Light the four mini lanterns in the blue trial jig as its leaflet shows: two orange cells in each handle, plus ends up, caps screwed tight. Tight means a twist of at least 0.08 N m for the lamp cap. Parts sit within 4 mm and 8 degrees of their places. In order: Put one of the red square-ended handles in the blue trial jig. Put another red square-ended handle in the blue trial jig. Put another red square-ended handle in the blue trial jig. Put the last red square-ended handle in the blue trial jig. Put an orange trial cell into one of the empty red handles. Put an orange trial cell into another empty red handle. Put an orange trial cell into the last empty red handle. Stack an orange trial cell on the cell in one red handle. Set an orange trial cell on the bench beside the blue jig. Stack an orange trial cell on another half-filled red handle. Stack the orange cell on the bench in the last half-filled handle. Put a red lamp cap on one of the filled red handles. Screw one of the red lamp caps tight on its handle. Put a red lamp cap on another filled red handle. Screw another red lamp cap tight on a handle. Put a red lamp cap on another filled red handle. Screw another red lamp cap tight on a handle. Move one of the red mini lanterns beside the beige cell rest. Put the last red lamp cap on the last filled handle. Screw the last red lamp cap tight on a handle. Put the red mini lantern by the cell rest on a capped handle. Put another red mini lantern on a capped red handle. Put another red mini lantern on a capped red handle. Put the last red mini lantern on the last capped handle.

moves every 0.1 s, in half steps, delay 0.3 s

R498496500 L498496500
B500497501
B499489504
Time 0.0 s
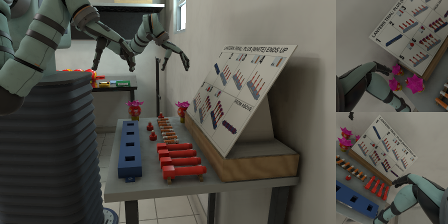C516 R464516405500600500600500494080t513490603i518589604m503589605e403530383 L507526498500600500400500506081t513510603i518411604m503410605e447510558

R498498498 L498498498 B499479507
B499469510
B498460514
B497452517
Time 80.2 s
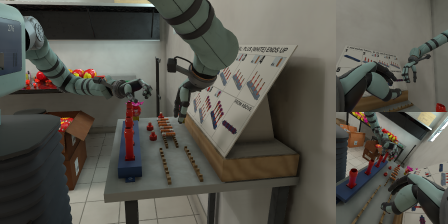C516 R507546392476597497489500599030t513518605i518560605m504561605e476468326 L479542429532541415418556496021t513478604i518444605m503444605e389538511

L538532529559548469500
L534532525562548479500
L530534521566546486500
L529536517567540496500
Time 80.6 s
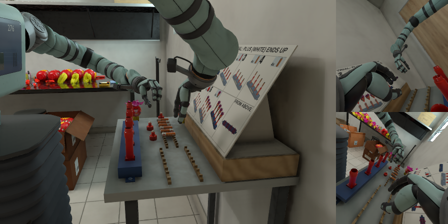C516 R507546392476597497489500599030t513518605i518560605m504561605e476468326 L488548437523567430447569549022t513478604i518444605m503444605e410513518

L527538512566532504500
L523544510561520511500
L518550506553510517500
L510542503535504511500
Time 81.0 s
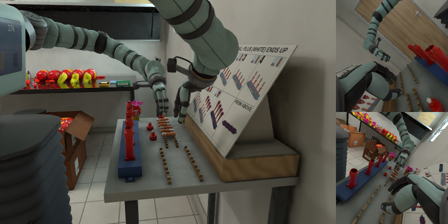C516 R507546392476597497489500599030t513518605i518560605m504561605e476468326 L496559445511594467481534592022t513478604i518444605m503444605e432494510

L502530498518500506500
L498516496
L496504496502500500500
L496498498
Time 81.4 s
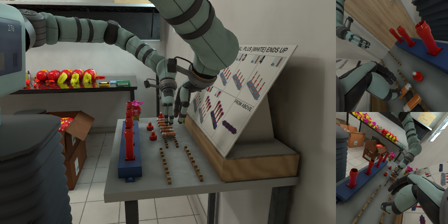C516 R507546391476597497489500599030t513518605i518560605m504561605e476468326 L499569448501600497486503599022t513478604i518444605m503444605e441490501

hold
L498498498
L498510496
L498520496500498500500
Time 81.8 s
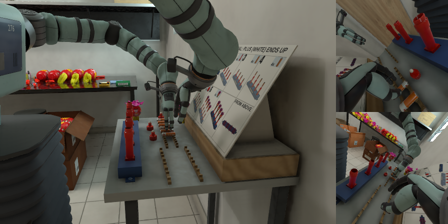C516 R507546392476597497489500599030t513518605i518560605m504561605e476468326 L499571448500600501486499599022t513478604i518444605m503444605e443490500

L498526498
L498524498t500498500i500503500m500502500
L498516498t500496500i500505500m500505500
L496510498t500496500i500505500
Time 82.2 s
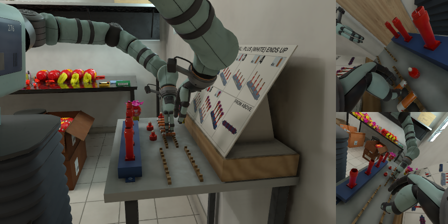C516 R507546391476597497489500599030t513518605i518560605m504561605e476468326 L500575447500600501485499599022t513478604i518444605m503444605e443492499

Lt500496500i500506500m500505500
L498498500t500497500i500506500m500505500
Lt500497500i500506500m500505500
Lt500498500i500503499m500501500
